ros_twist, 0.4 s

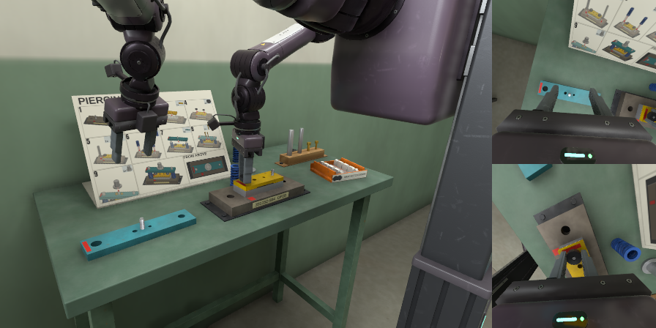R 381 69 78, 0 0 -100, 91 -42 0, 28. L 437 347 183, 35 2 -94, 7 -100 1, 60. Base. Camera -177 614 391, 67 -66 -34, -69 -72 4

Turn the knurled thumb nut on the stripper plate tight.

right_twist: {linear: {x: -0.002, y: 0.000, z: 0.000}, angular: {x: -0.01, y: -0.01, z: -2.08}}
right_gripper: {position: 0.000}
left_twist: {linear: {x: 0.000, y: 0.000, z: 0.000}, angular: {x: 0.00, y: 0.00, z: 0.00}}
left_gripper: {position: 0.060}
cmd_vel: {linear: {x: 0.000, y: 0.000}, angular: {z: 0.000}}
